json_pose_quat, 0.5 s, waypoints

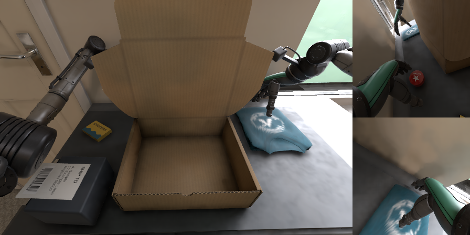R 662 -260 863, -19 19 -96, 98 11 -17, 96, tips 15 -12 123, 21 106 124, 4 106 125, -13 107 122, -28 104 102. L 649 173 862, -21 -7 -98, -19 98 -3, 91, tips 15 6 124, 21 -100 125, 4 -100 125, -12 -100 122, -28 -99 105. Base. Camera 209 6 1185, 76 6 -65, 6 -100 -2
{"right": {"position": [0.662, -0.260, 0.863], "rotation": [0.136, -0.667, -0.732, -0.006], "gripper": 0.096, "thumb": [0.015, -0.012, 0.123], "index": [0.021, 0.106, 0.124], "middle": [0.004, 0.106, 0.125], "ring": [-0.013, 0.107, 0.122], "little": [-0.028, 0.104, 0.102]}, "left": {"position": [0.649, 0.173, 0.862], "rotation": [0.107, 0.095, -0.989, 0.027], "gripper": 0.091, "thumb": [0.015, 0.006, 0.124], "index": [0.021, -0.100, 0.125], "middle": [0.004, -0.100, 0.125], "ring": [-0.012, -0.100, 0.122], "little": [-0.028, -0.099, 0.105]}, "base": [0.000, 0.000, 0.000]}

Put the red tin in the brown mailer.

{"right": {"position": [0.665, -0.261, 0.839], "rotation": [0.136, -0.675, -0.725, -0.007]}, "left": {"position": [0.644, 0.141, 0.826], "rotation": [0.108, 0.082, -0.990, 0.026], "gripper": 0.072, "thumb": [0.015, -0.005, 0.124], "index": [0.021, -0.090, 0.125], "middle": [0.004, -0.094, 0.125], "ring": [-0.012, -0.091, 0.122], "little": [-0.027, -0.092, 0.108]}}
